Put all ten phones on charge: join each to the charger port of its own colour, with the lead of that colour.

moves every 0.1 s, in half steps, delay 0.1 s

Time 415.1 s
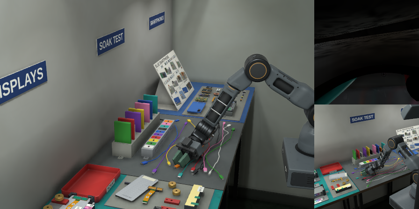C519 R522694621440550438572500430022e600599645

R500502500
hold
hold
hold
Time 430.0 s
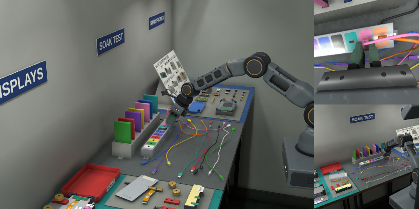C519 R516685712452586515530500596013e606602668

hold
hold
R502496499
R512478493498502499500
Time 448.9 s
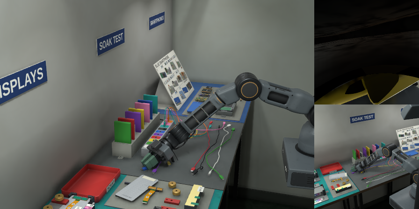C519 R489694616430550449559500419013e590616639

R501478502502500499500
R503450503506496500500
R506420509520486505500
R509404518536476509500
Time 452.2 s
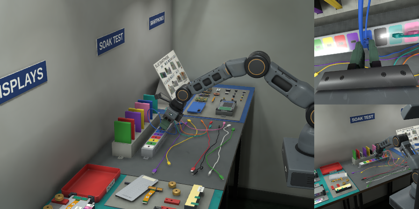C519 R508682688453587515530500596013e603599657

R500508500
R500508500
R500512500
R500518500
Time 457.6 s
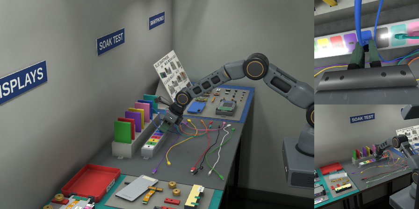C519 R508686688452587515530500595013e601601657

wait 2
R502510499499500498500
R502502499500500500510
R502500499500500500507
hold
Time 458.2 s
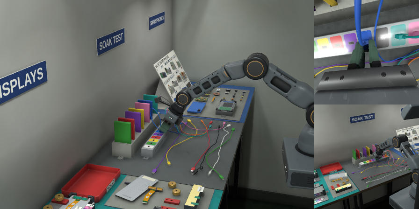C519 R508686688452586515530500595013e602600657

hold
R502496499
R511478495498502499500
R525458487493504498500
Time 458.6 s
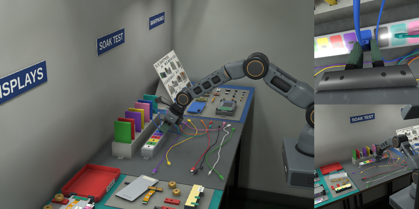C519 R508685688452587515530500595020e603598657

R541438468483512490500
R551428451471522485500
R553432436461530479500
R551446426456534476510
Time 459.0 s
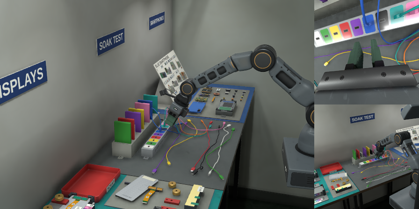C519 R519670678463593504545514588020e611587653

R544464418454536475500
R539478413452536476500
R533490413452536476500
R529500414452536476500
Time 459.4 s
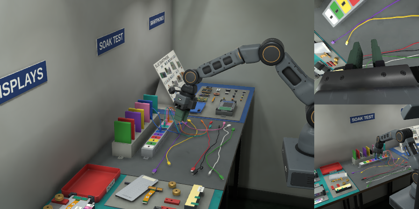C519 R528664661478595479571530564030e615583650

R524508413452536476500
R520516414452536476500
R517524417452536476500
R514530420453536477500
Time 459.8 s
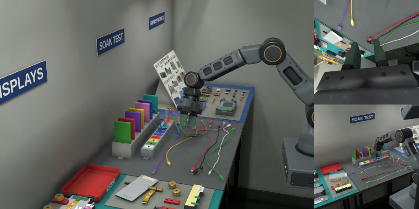C519 R533667644485588456588533535030e614584648

R512536420453536477500
R510540423452536476500
R508548430452536476500
R505552434453536477500
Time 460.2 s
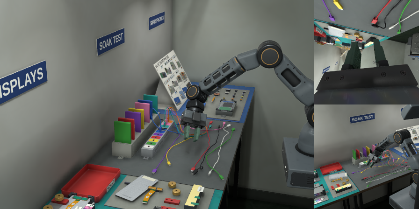C519 R536674628484571432598521499030e609588648

R502556444455534479500
R501556456462530481500
R500552471476520488500
R502540483491508496500
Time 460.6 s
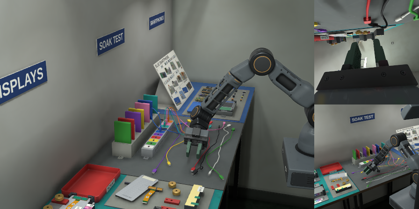C519 R537688616475551418596501471030e602596647

R502524493498502499500
hold
R500500500
hold
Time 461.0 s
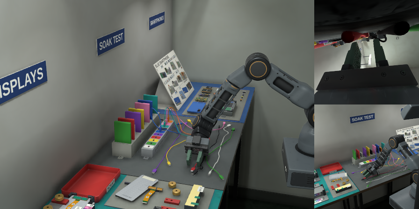C519 R537691615474550417595500470030e601598647

R500500500500500500492
R502504499500498500500
R504508499
R502512499500498500500
R500514500
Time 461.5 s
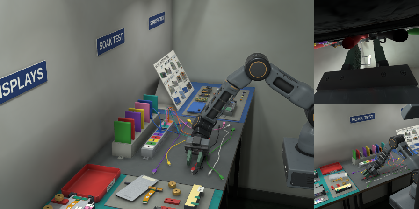C519 R537692615475550417596500471030e600599647

R500512500
R500510500
hold
hold
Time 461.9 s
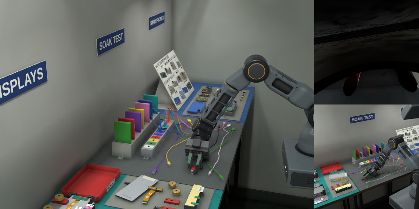C519 R538694615475550417596500472022e599600648

R500504500500500500478
hold
hold
hold
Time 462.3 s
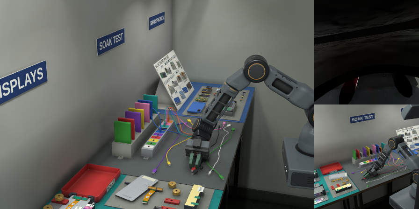C519 R538694615476550417596500472013e599600648

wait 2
R497486503507496504500
R494466508517488508500
R491446519528478513500
R483436529538470519500
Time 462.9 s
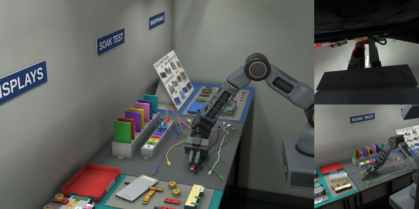C519 R537689616478556420597506478013e603595647

R476434542543466522500
R474438548545464523500
R469442556545464523500
R466446559545466523500
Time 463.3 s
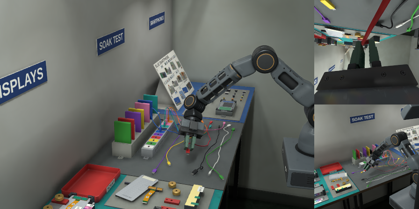C519 R531675625486576437596526509013e608589646

R463452562545466523500
R463456564545464523500
R462462568547464523500
R461468571548464524500
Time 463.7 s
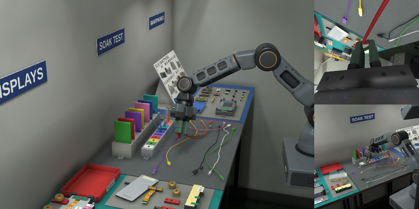C519 R523664639484591461583533544013e609588645

R461478571546464525500
R459486571546464525500
R459496571546464525500
R461510571545466523500
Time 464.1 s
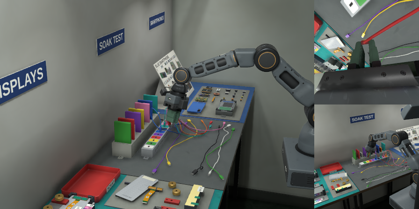C519 R512659657471595492557524578013e607589646

R460530569545466523500
R463548564545466523500
R472572549536472519500
R480584534524482512500
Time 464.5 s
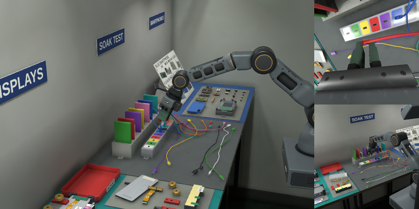C519 R505666669457590511536506593013e604593648

R489576520512490507500
R498556507
R502530499
hold
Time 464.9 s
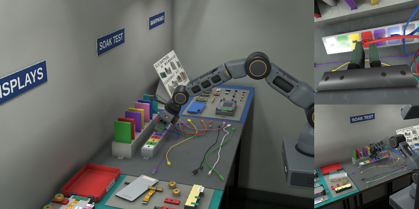C519 R503680672452586515529500596013e601598649

hold
R502502499
hold
hold
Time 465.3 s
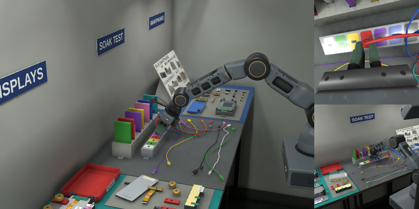C519 R503681672452586514529500596013e601598649

R500506500
R499512502
R499514502
R500512500
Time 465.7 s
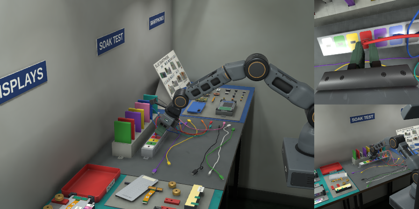C519 R503683672452586514529500596013e600600650

R500512500
R502516499499500496500
R502520499
R502526499498500494500
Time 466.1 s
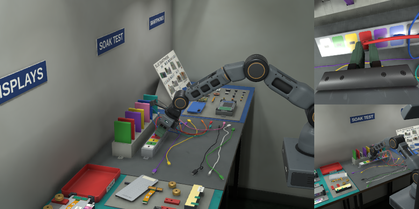C519 R503684672452586514529500596013e600600650

R502526499
hold
hold
hold
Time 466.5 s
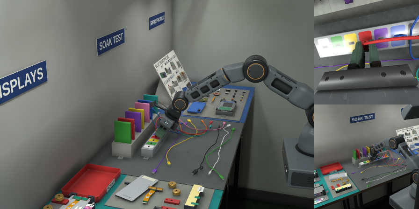C519 R503685672452587514529500596013e599601650

R502508499499500498500
R502502499500500500510
R502500499500500500507
hold
hold
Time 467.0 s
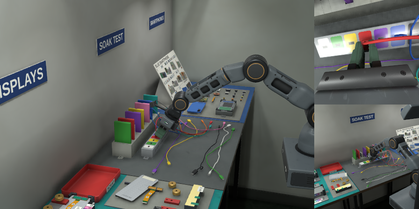C519 R503685672452586515529500596021e600601650

R502496499
R511480495498502501500
R525460487494506500500
R542438472480516501500
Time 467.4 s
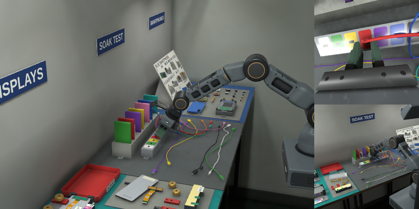C519 R505682672452587514530501595020e602596649

R553430457467526501500
R556436446458534499500
R554448438454538498510
R549462435451540496500
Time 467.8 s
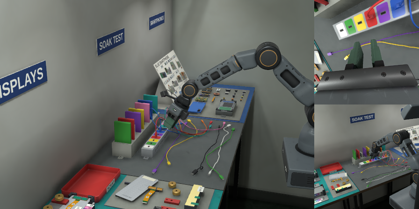C519 R516668662454589502550524583020e614583646

R546474434451542494500
R540486433452544492500
R536494432454544490500
R534502433456544489500
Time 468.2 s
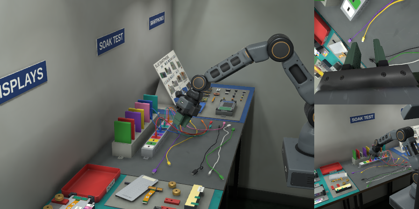C519 R527663646456588483576547545030e622577643

R530508434458544489500
R526514435458546489500
R525518437457546487500
R521522440459546486500
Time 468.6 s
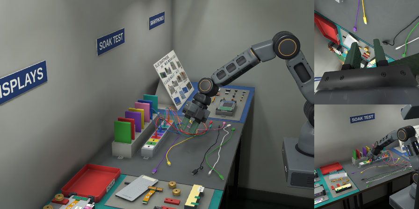C519 R532666634456585472588548506030e625575640

R520528443460546484500
R518534443462546483500
R515536446462546483500
R511540449464548481500
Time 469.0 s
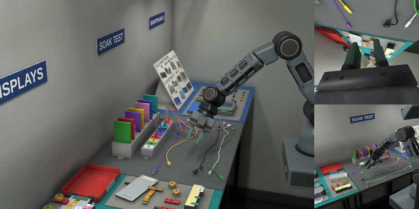C519 R537672621454581464587532462030e623576637

R510544452466546480500
R508548459468546482500
R501548467471540485500
R500544475481524491500
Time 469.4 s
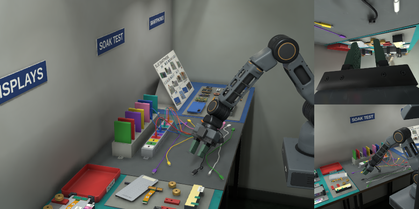C519 R539682611453579460570506429030e618579633

R498536484493510498500
R498520492500502500500
R499506498
hold
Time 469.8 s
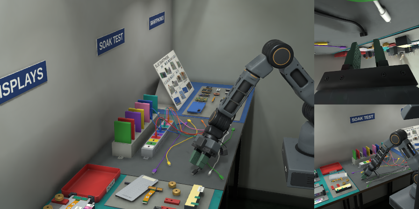C519 R539689608452578460564500423030e614582632

hold
R498508501499500502494
R496514501495500505500
R496516499
